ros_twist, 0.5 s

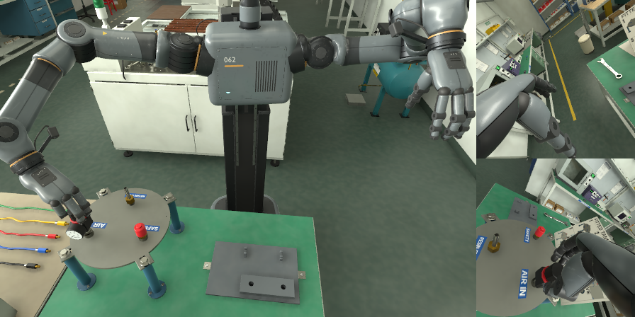R 526 -468 257, 0 0 -100, 60 80 0, 42, tips 17 18 124, 26 76 125, 6 78 124, -13 41 62. L 497 340 472, 0 0 -100, -100 0 0, 96, tips 17 13 122, 29 -106 123, 6 -107 125, -18 -107 121. Base. Camera 989 -85 802, -76 3 -65, 5 100 -1

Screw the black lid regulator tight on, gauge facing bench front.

right_twist: {linear: {x: 0.001, y: -0.004, z: 0.000}, angular: {x: 0.02, y: 0.00, z: 1.92}}
right_gripper: {position: 0.043}
right_thumb: {thumb_x: 0.000, thumb_y: 0.000, thumb_z: 0.000}
right_index: {index_x: 0.000, index_y: 0.000, index_z: 0.000}
right_middle: {middle_x: 0.000, middle_y: 0.000, middle_z: 0.000}
right_ring: {ring_x: 0.000, ring_y: 0.000, ring_z: 0.005}
left_twist: {linear: {x: 0.000, y: 0.000, z: 0.000}, angular: {x: 0.00, y: 0.00, z: 0.00}}
left_gripper: {position: 0.096}
left_thumb: {thumb_x: 0.000, thumb_y: 0.000, thumb_z: 0.000}
left_index: {index_x: 0.000, index_y: 0.000, index_z: 0.000}
left_middle: {middle_x: 0.000, middle_y: 0.000, middle_z: 0.000}
left_ring: {ring_x: 0.000, ring_y: 0.000, ring_z: 0.000}
cmd_vel: {linear: {x: 0.000, y: 0.000}, angular: {z: 0.000}}
